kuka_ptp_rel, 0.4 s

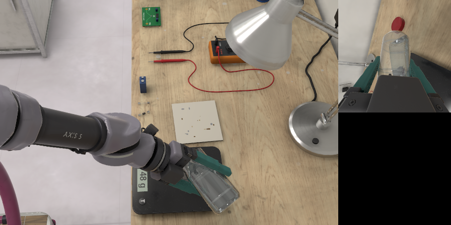R joints 128 51 38 111 -164 39 -167, 112 -810 112, -11 -78 -61, -24 62 -75, 67. Camera -262 -700 901, 58 -3 -82, -5 -100 0

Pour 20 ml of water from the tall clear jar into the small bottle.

GRIP(57.1)
